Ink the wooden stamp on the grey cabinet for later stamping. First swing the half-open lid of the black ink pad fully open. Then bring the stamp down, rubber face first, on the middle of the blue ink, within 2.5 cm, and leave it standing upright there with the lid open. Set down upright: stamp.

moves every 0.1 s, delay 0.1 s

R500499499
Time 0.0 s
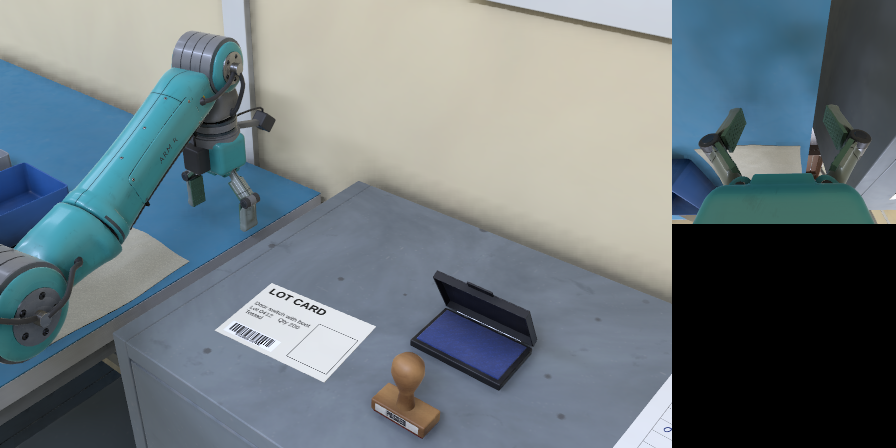C533 R453647484500600500577500437096

R500497499501500499500
R500493500502500499496
R500491500503500498500
R501491500503500497494
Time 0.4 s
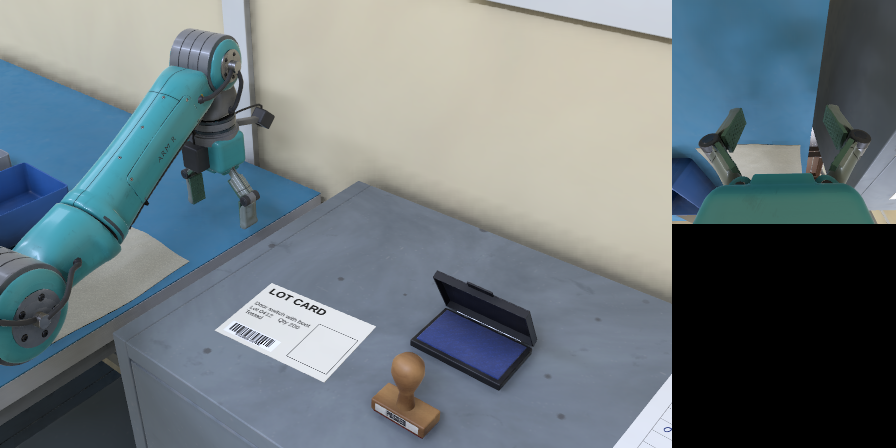C533 R453645484501600502577500437096

R501490499503500497500
R501488499504500497492
R502486499505500496500
R503484499505500496496
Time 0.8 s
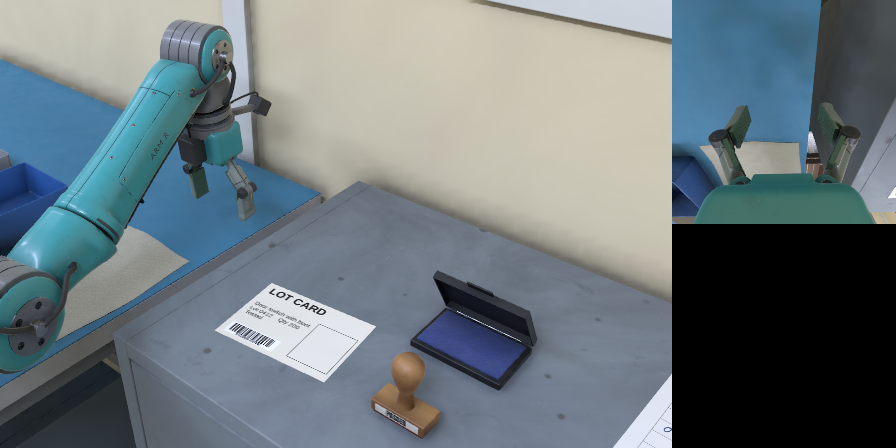C533 R453641484506600508577500437085

R504482498506500495500
R505481497506500495489
R506480494506500495500
R509478491506501494482
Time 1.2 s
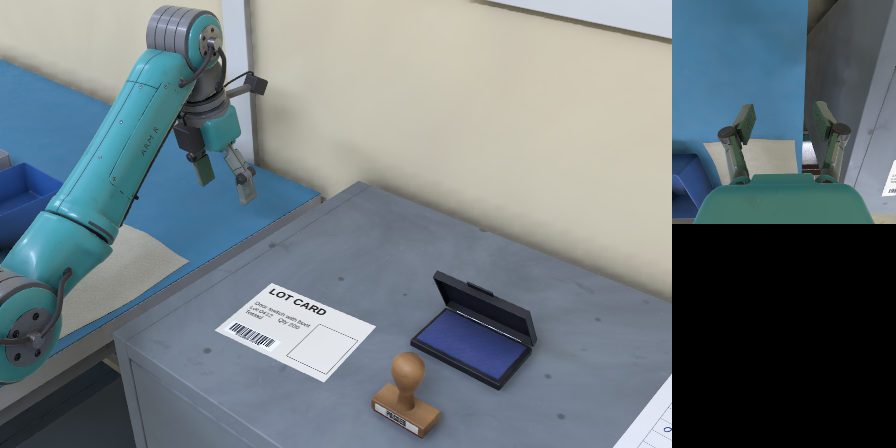C533 R455633483513598516577500437070

R513477486507501494500
R517477479507502495477
R520479472506503495500
R523481468505503495483
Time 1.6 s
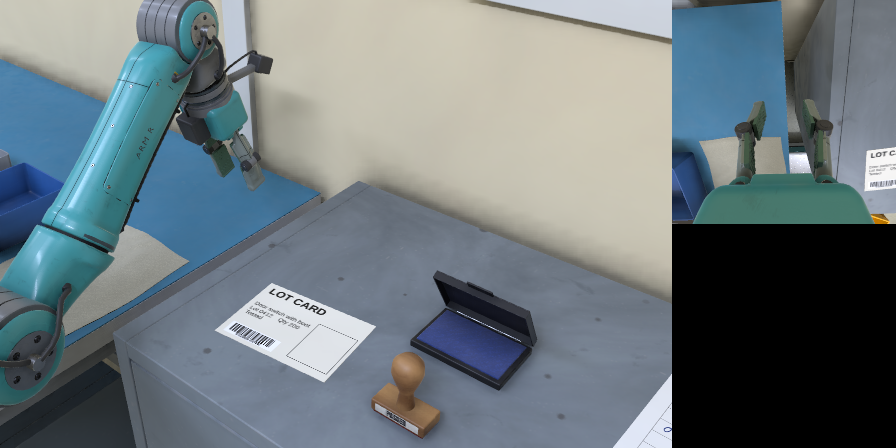C533 R462624476522594526576500435041

R525484466505504495500
R526487464504505496489
R527490462503505496500
R528491460503506496489
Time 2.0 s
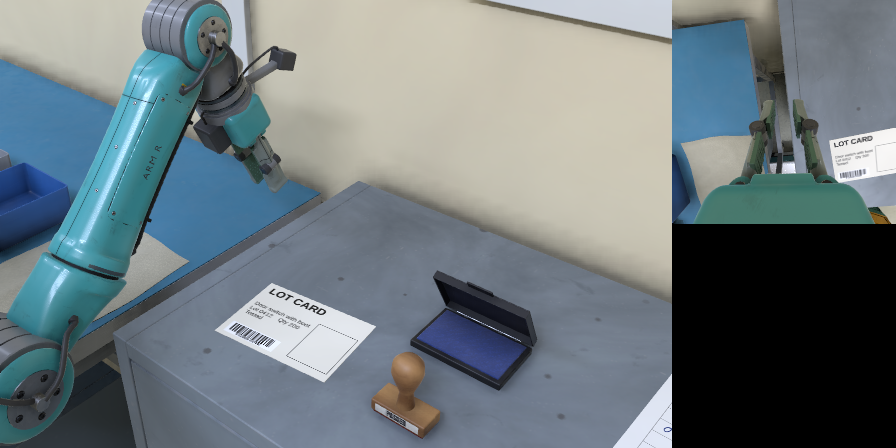C533 R473618461530590531572500430021

R529492458503507497500
R530493457503507497493
R530494457502507497500
R529495458501508498495
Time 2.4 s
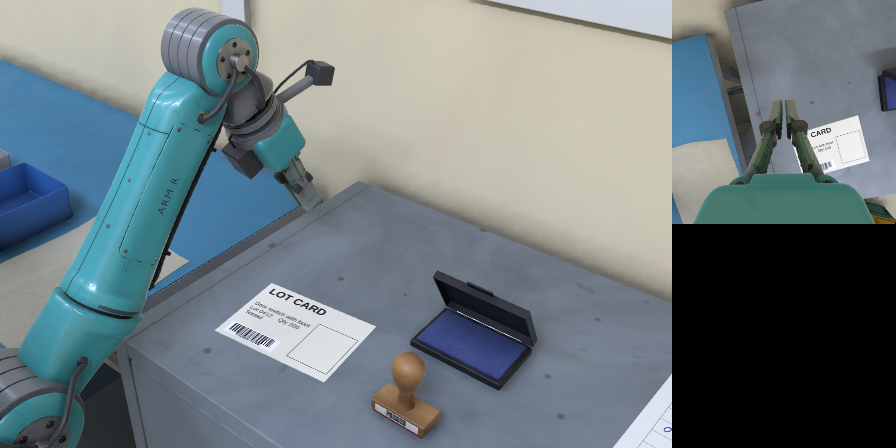C533 R486615442537587532564501424002

R528497460500507499500
R527498461500506499500
R526498463500506500500
R524499466500506500500
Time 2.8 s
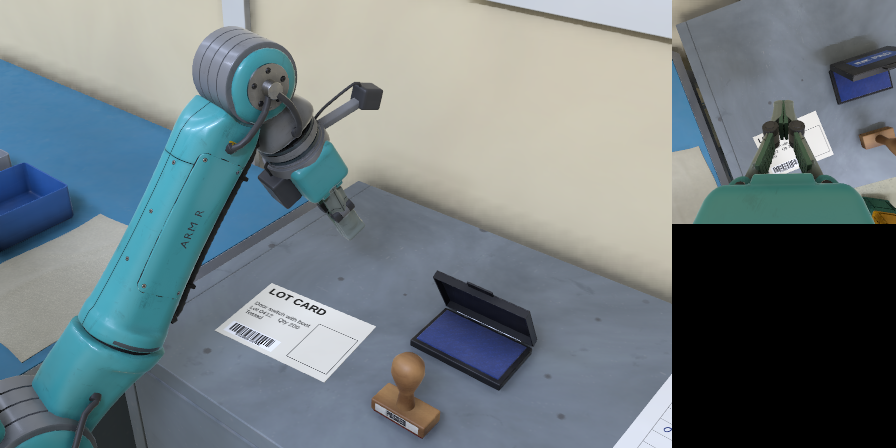C533 R499614425541586529556500417000

R522499469500505500500
R520499471499504500500
R518499474499504500500
R517500477500504500500
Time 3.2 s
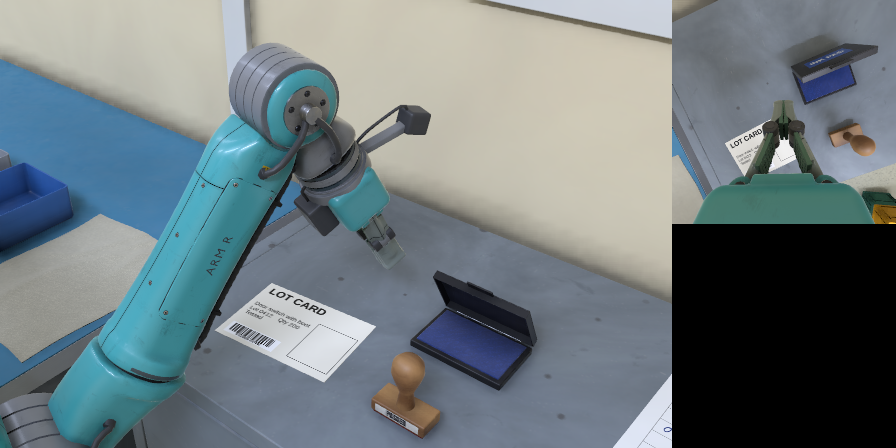C533 R509614412543587525551500414000

R515499480500503500500
R512499482499503500500
R510499485499503500500
R508499487500502500500
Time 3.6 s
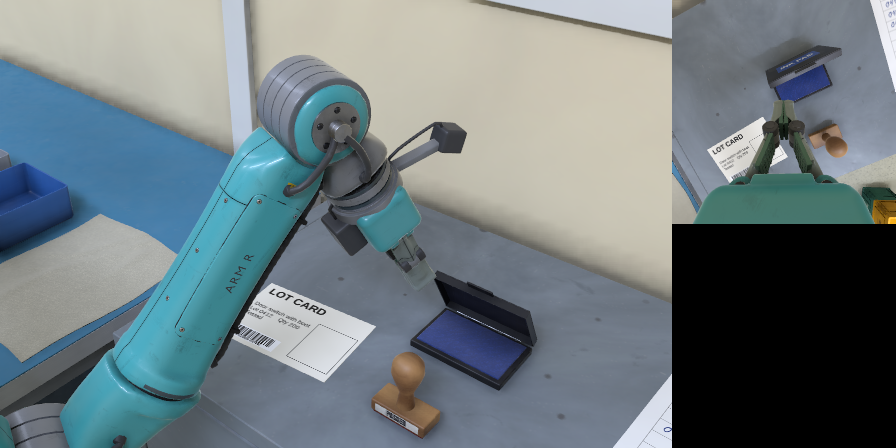C533 R515614404544587523546500411000

R507499489
R506499490500501500500
R505499492500502500500
R504499493
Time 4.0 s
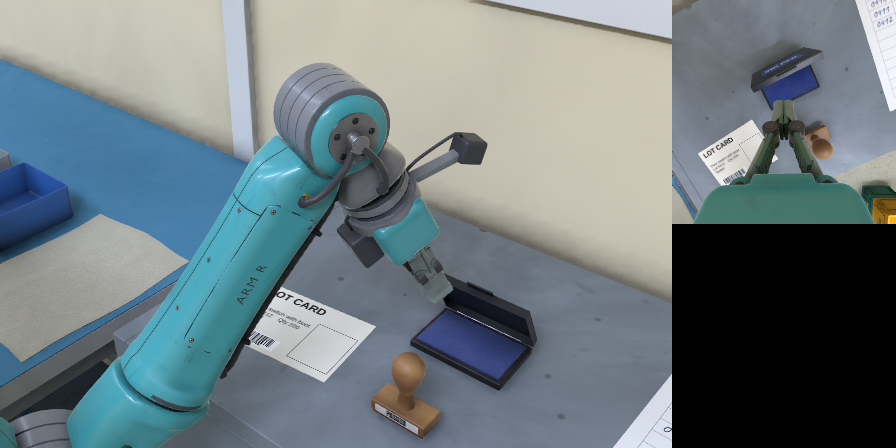C533 R519614399544587522544500410000

R502499495
hold
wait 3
R499498499
R499497499
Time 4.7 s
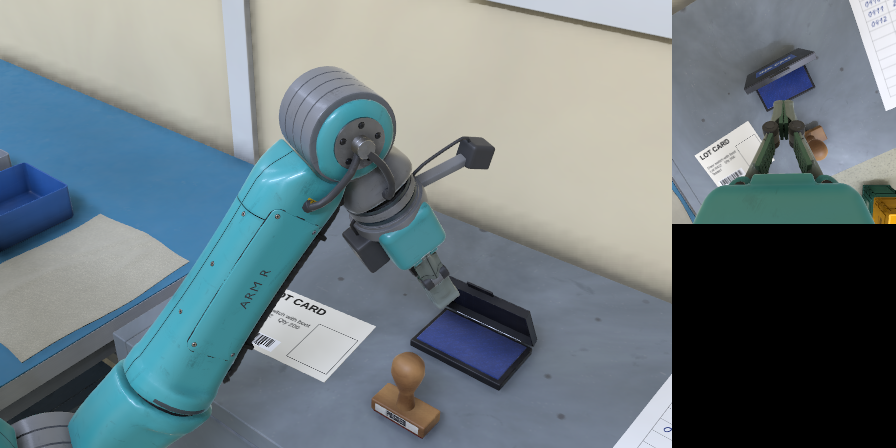C533 R520615398544587522544500410000

hold
hold
hold
R499500499
R499501498
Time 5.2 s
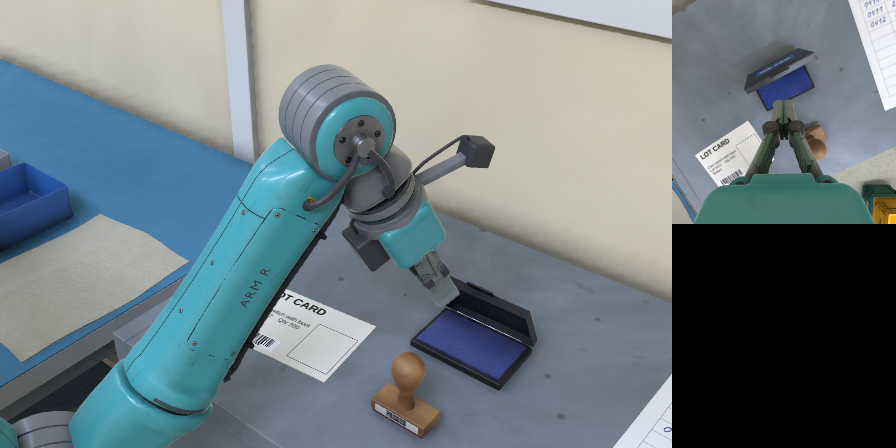C533 R520614398544587522544500410000

R500501498
R501502499499500500500
R501502499
R501502498
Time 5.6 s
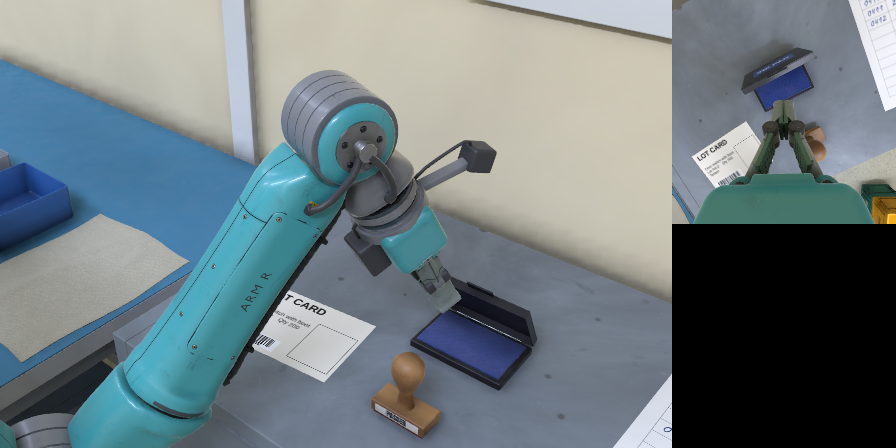C533 R520616397544587521544500410000

R501502498
R501503498
R501503498
R502503499
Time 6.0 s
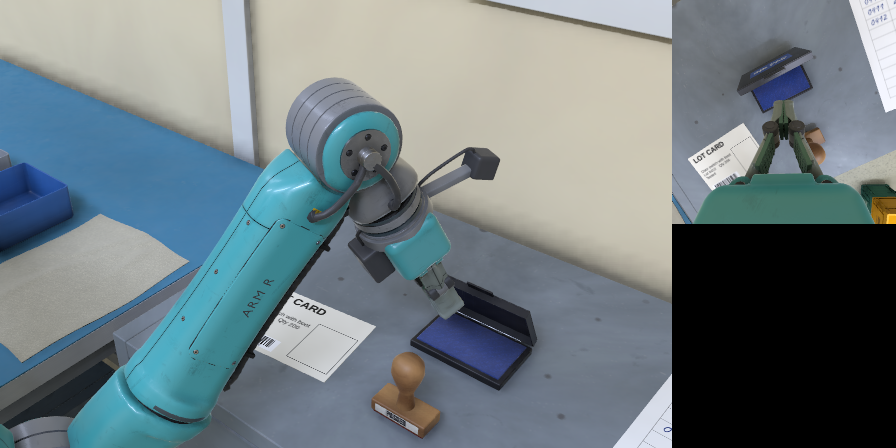C533 R521617396544587521544500410000

R502503499
R502503499
R501503499
R502503499500501500500
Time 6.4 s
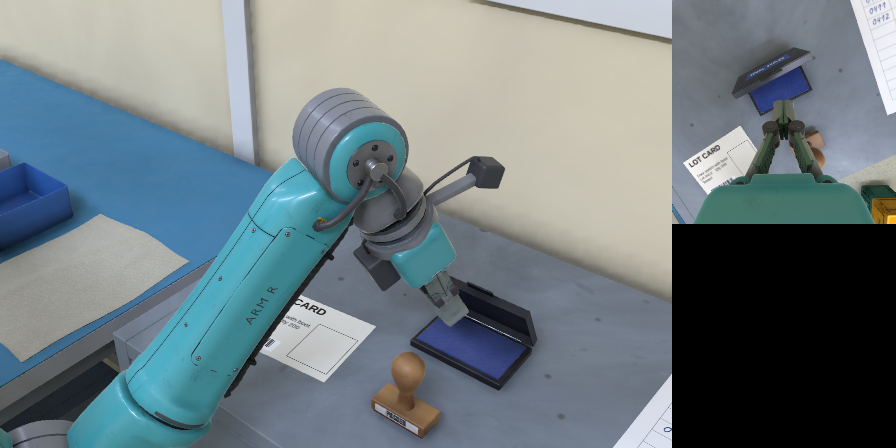C533 R522619396544587521544500410000

R502503499
R502503500500500500500
R502503500
R503503500
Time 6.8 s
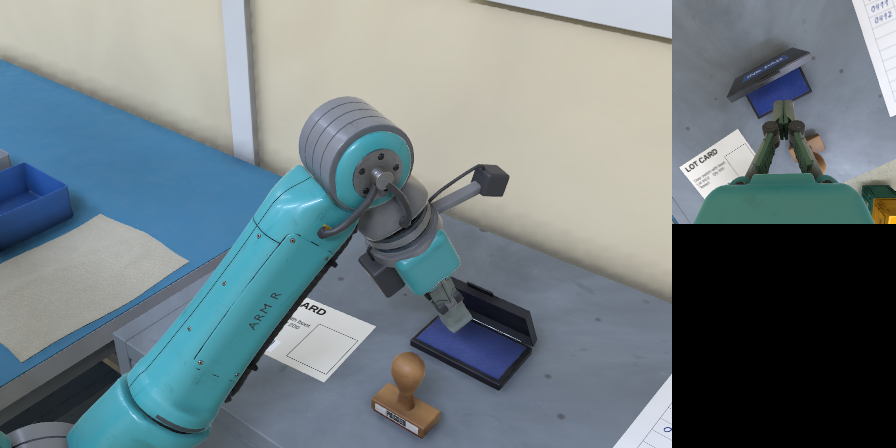C533 R524621396544588521543500410000

R503503500
R503502501
R503502501
R503502502
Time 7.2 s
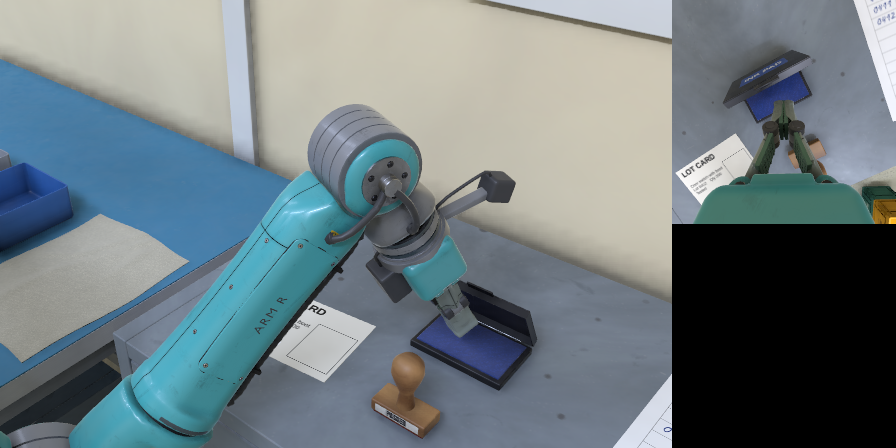C533 R525623397544588521543500410000

R503501502
R503500503
R503500504
R502499504
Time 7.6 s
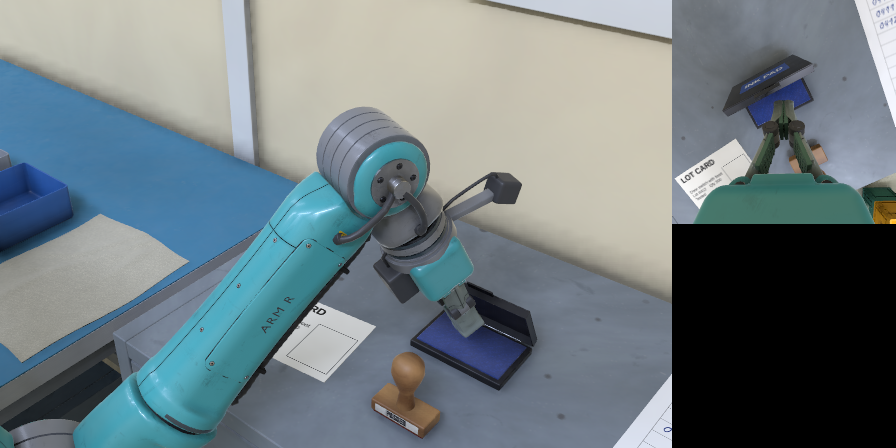C533 R527624398544588521543500410000

R502498503
R503498503
R503497504
R502497504
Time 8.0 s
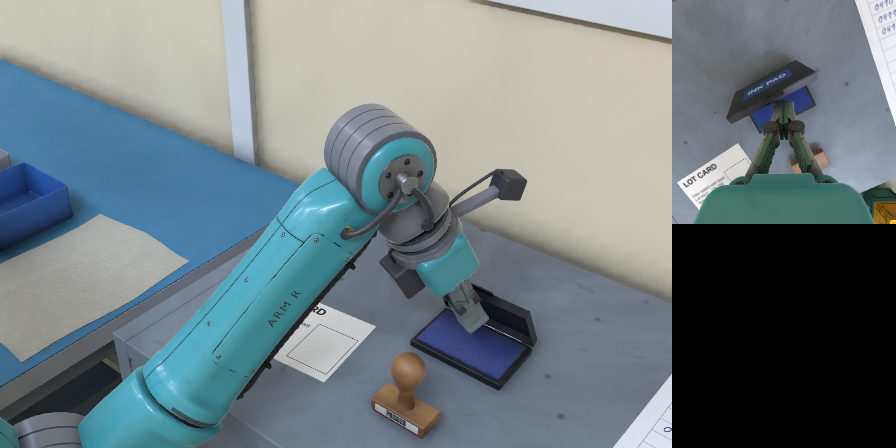C533 R528624400544588521543500410000

R502497503
R502496503
R502496504
R503497504
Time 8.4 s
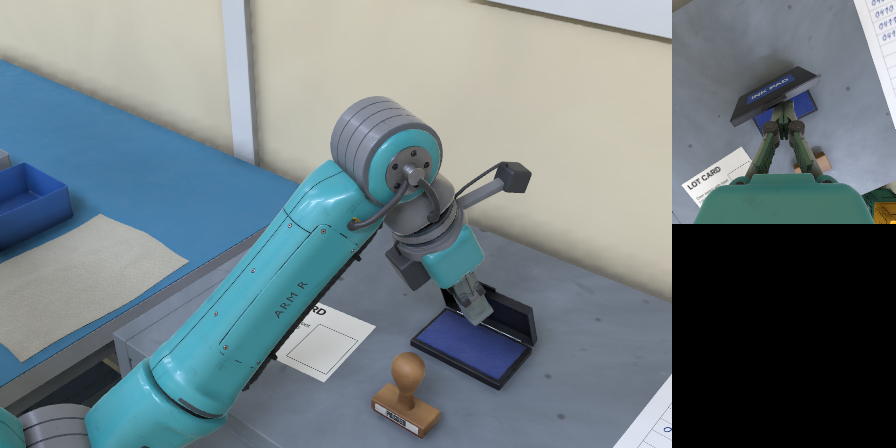C533 R530623402544587521543500410000

R503497503
R503497503
R503497504
R503497504
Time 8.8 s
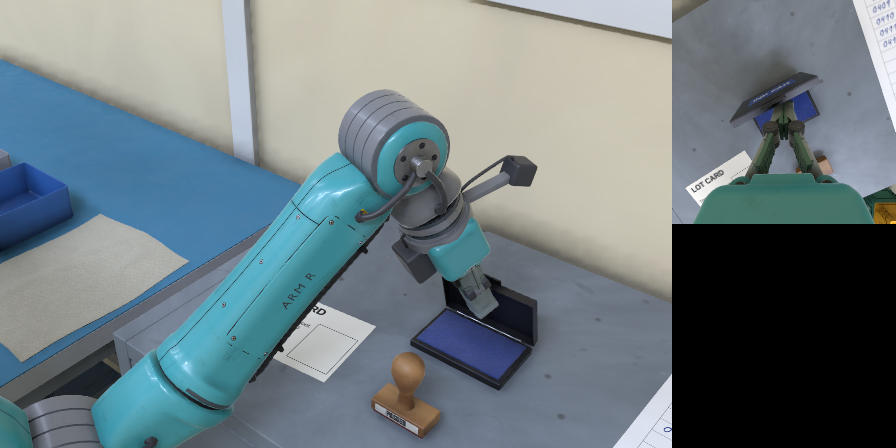C533 R532622404544588521543500410000

R502498503
R502499503
R503499504
R503498504
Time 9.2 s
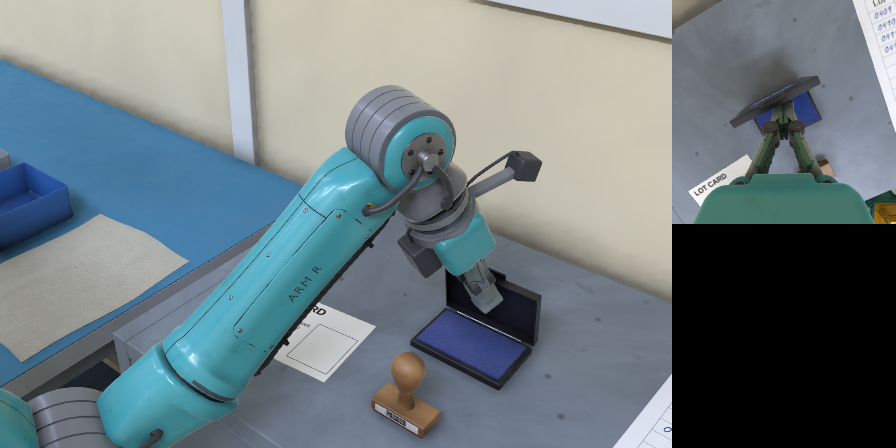C533 R533622406544588521543500410000

R502498503
R502499503
R502499503
R501498502
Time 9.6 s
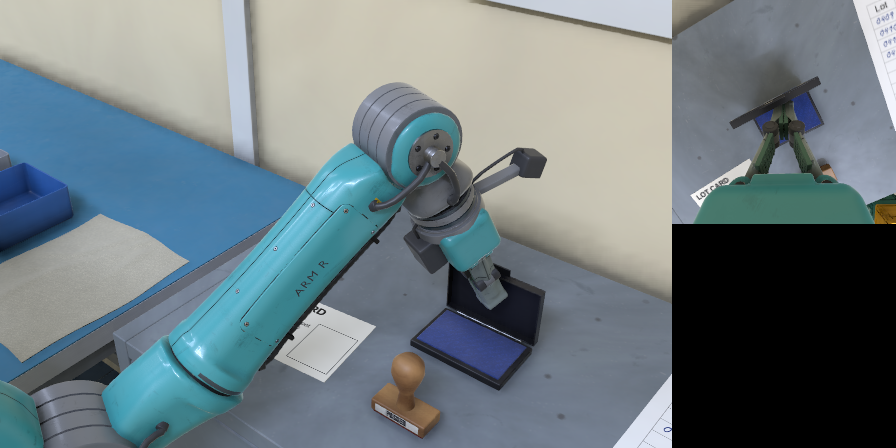C533 R535622407544588521543500410000

R501498502
R501499502
R501500502
R501500501
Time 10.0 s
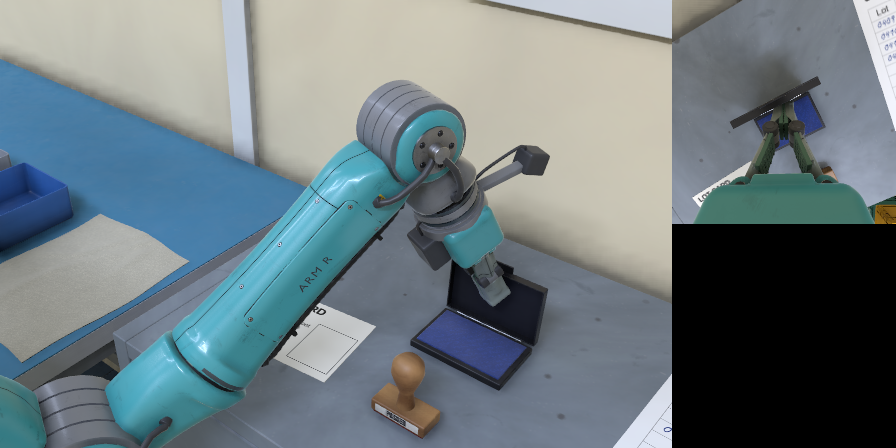C533 R536622408544588521543500410000

R501499501
hold
hold
hold
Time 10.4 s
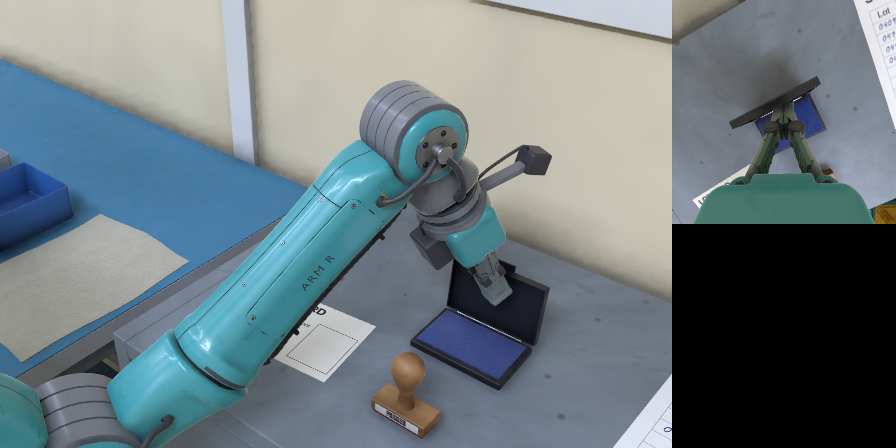C533 R536622409544587521543500410000

R499499500
R500499501
R500500502
R500500502
R500500501
R501499502
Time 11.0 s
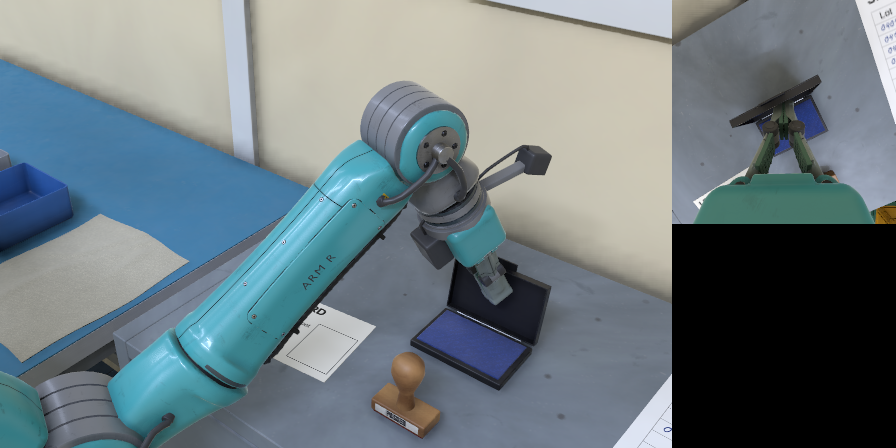C533 R536623410544587521543500410000

R501500502
R501500502
R501500502
R502500502
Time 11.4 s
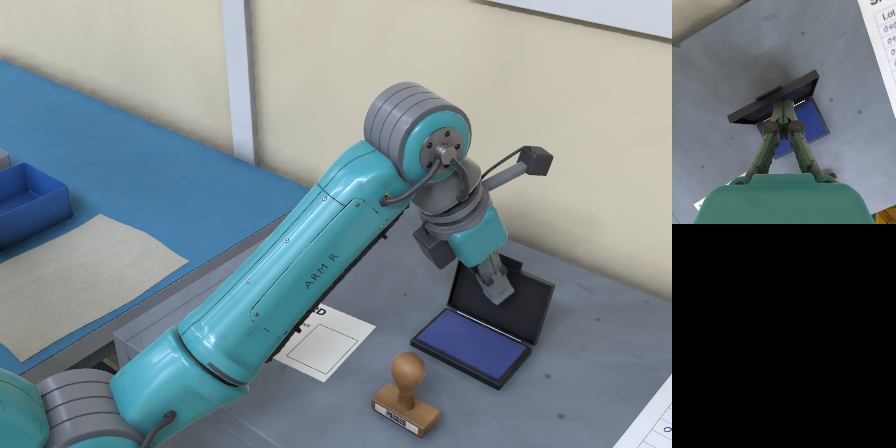C533 R537624411544588520543500410000

R502500502
R501500501
R500500501
R500500501
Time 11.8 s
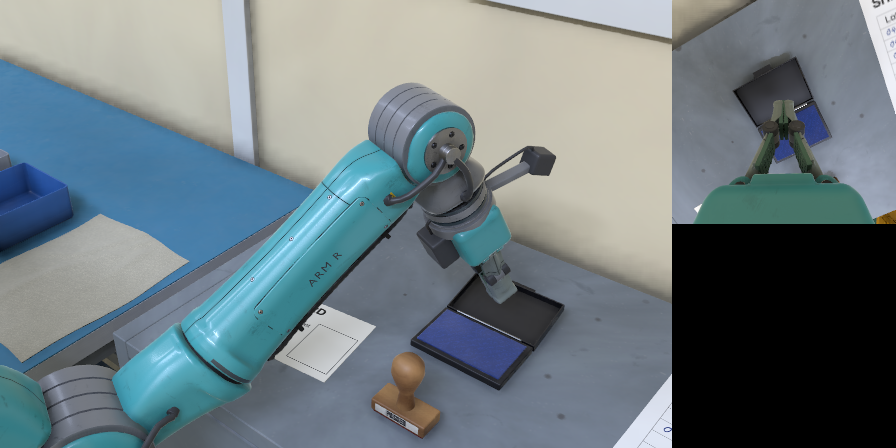C533 R538624412544588521543500410000

R500499501
hold
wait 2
R500499500
R500500501
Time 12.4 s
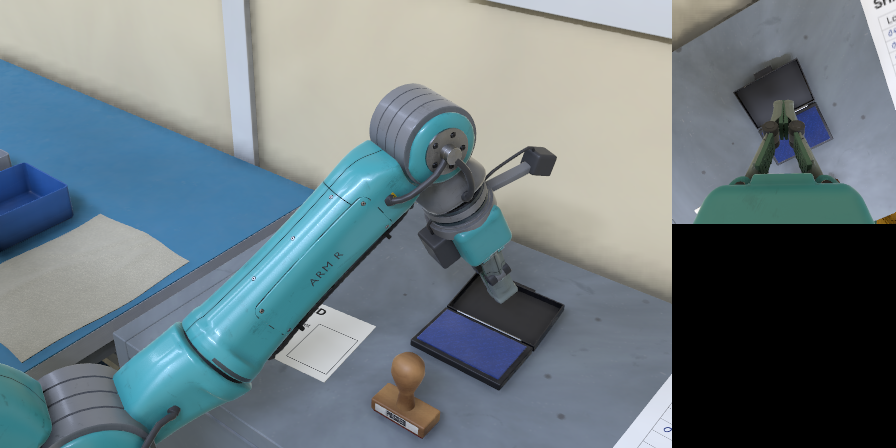C533 R539625412544587521543500410000

R500500501
R501500501
R501501502501499500500
R501501502
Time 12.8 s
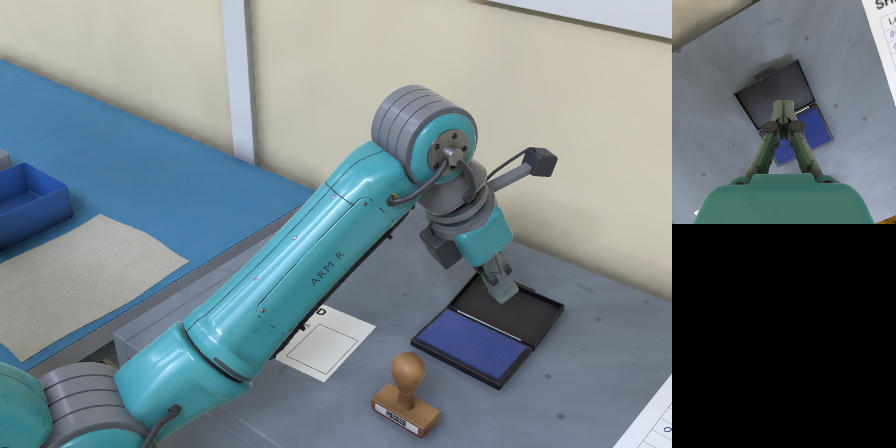C533 R539625413544587521543500410000

R502502502
R502502503
R501502503
R501502503
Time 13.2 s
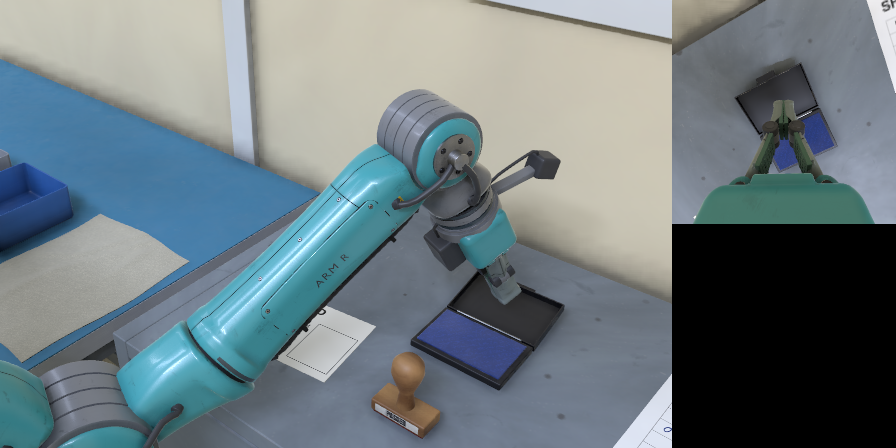C533 R540627415544587522544500410000

R502503502
R502503502
R501503502
R500503502
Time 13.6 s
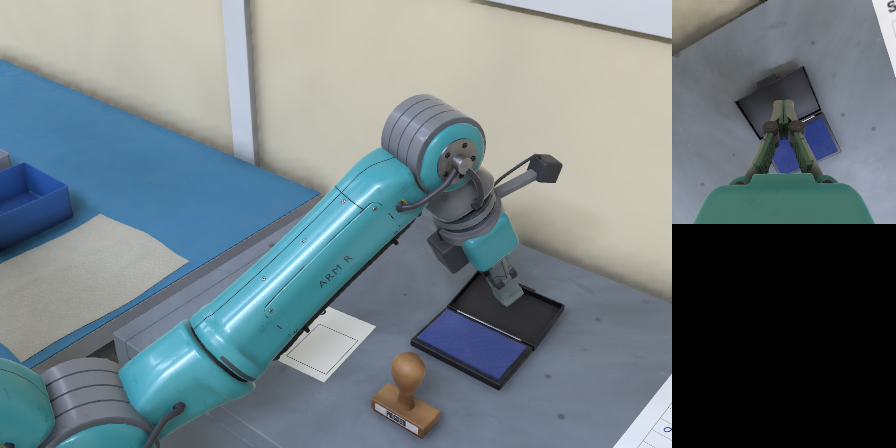C533 R541628416544587522544500410000

R501503502
R501503502
R501503502
R501503502
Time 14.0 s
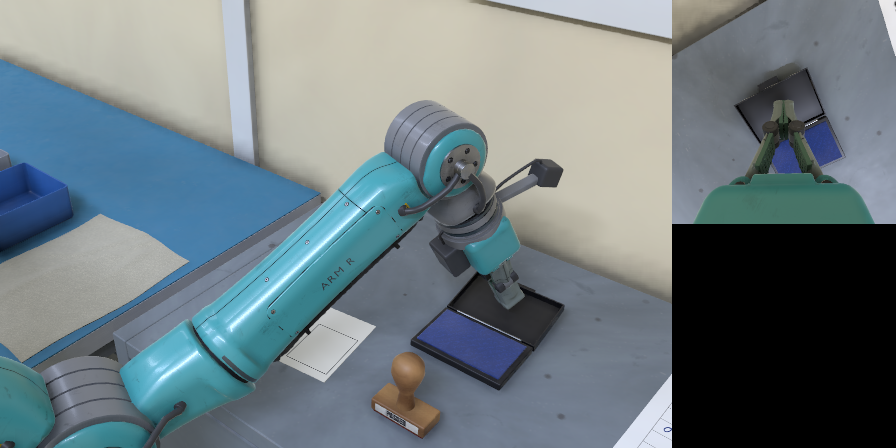C533 R542630417543587522544500410000

R501504501
R500504501
R500503501
R500502501
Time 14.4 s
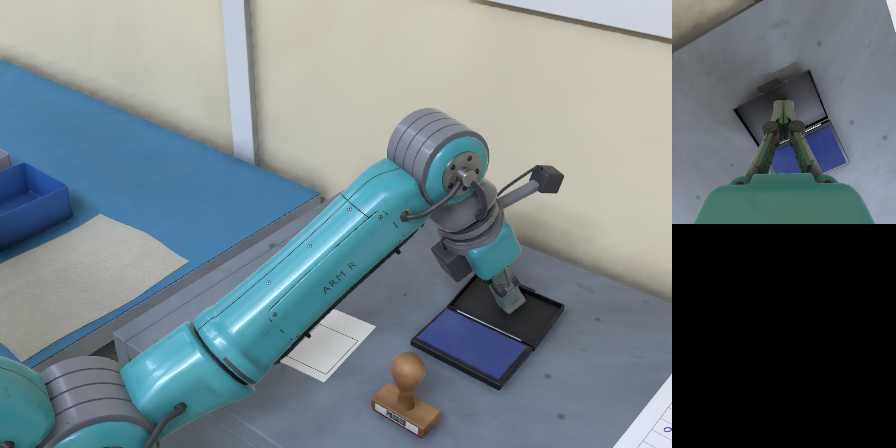C533 R543633418543587522544500410000

R500502501
R500502501
R500502500
R500502500
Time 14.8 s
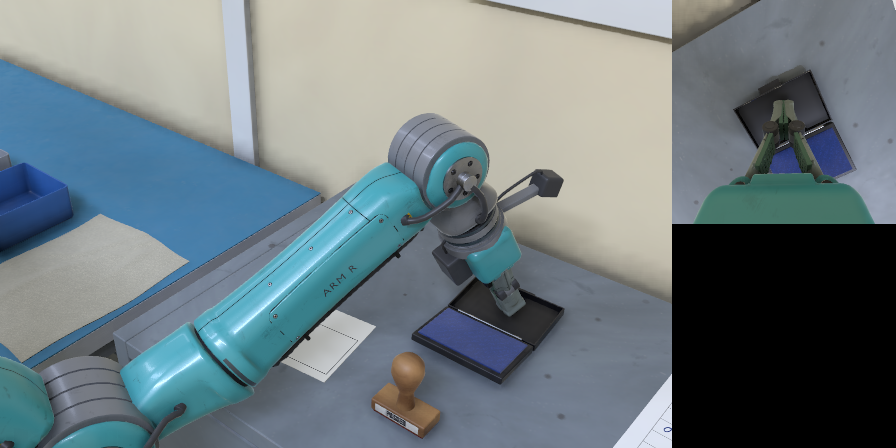C533 R543634418544587522544500410000

hold
R499499499
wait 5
R499498500
hold
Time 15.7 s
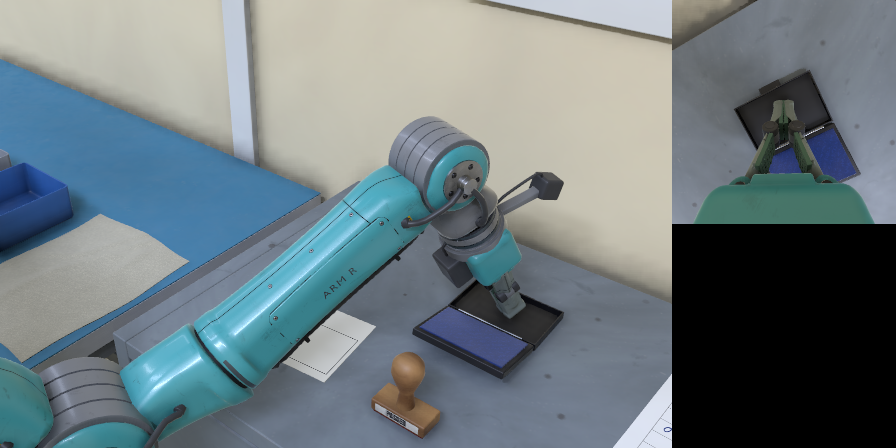C533 R543635418544587522544500410000

R499497500
R499497499
R499497499
hold
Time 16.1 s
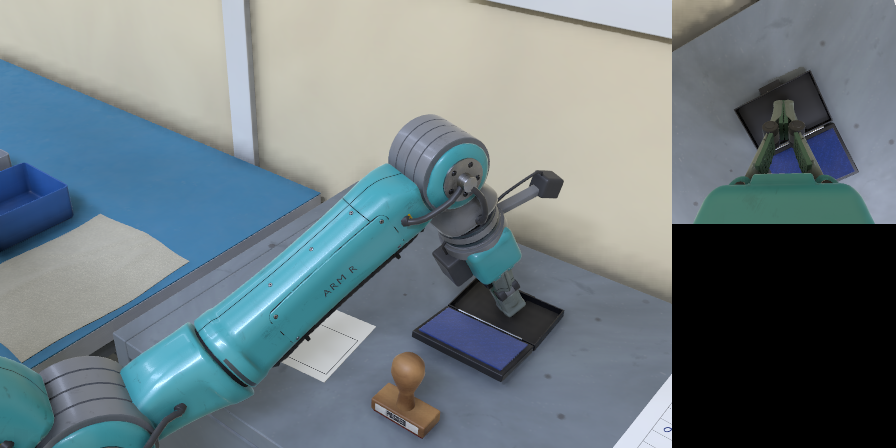C533 R543634419544587522544500410000

R499497500
R499496500
hold
R500497499
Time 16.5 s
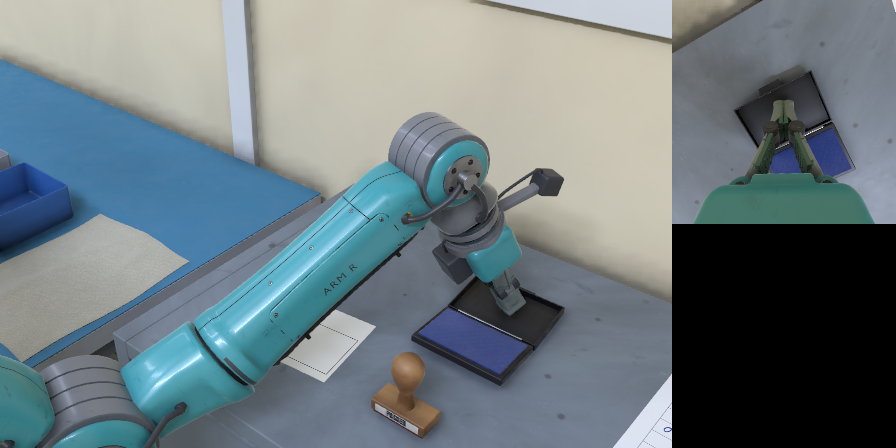C533 R543634419544587522544500410000

R500496499
R499495499
R499494499
R499493499
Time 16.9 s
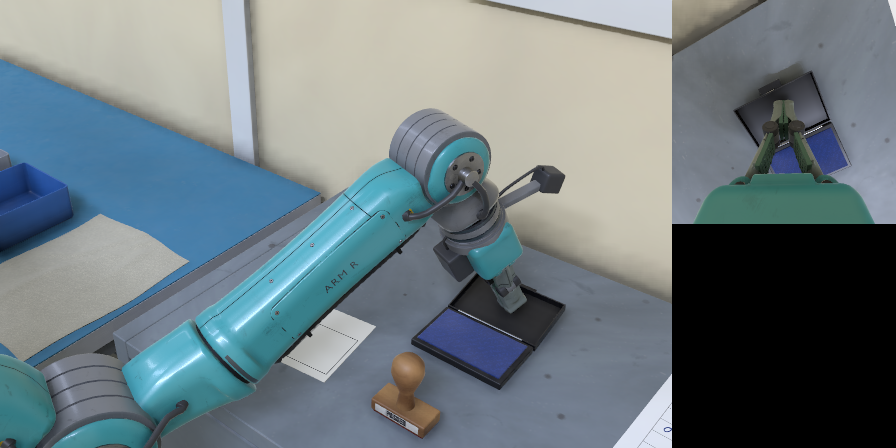C533 R543633418543587522544500410000

R499493499
R498492499
R498491498500501499500
R498490498
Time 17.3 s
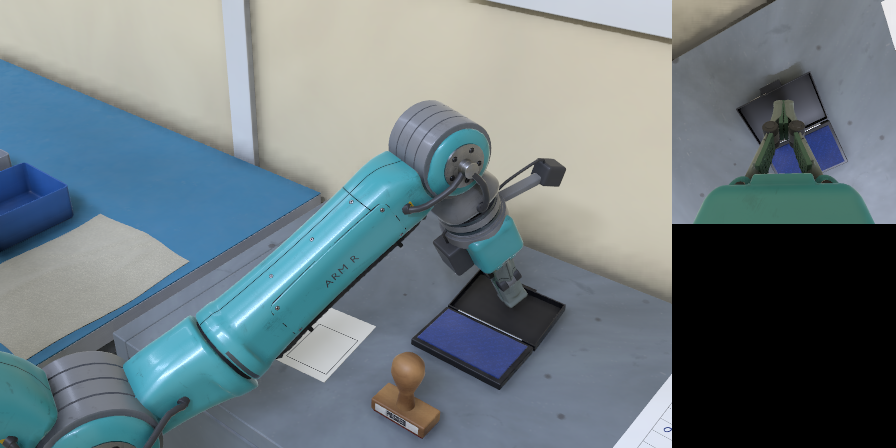C533 R543630418544587522544500410000

R497489498
R497488497500500499514
R496487495500500499507
R495487493501500499514
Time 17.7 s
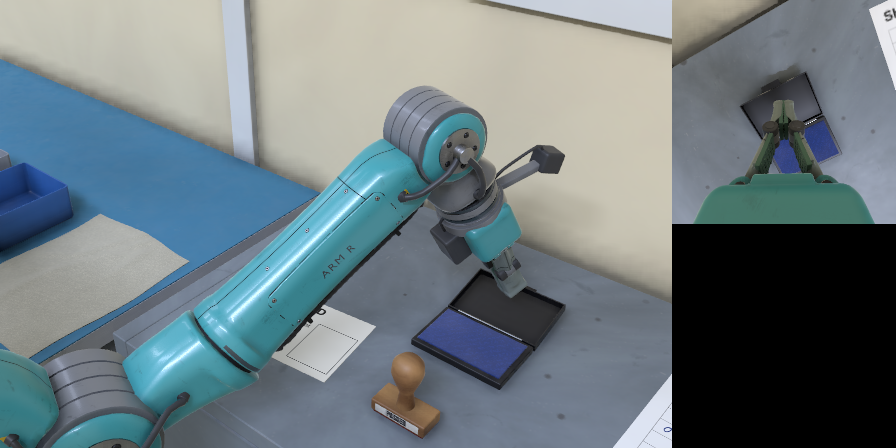C533 R542626417545587521543500410000

R493486491
R490486489500500499522
R488486486500500499500
R486486483500500499533
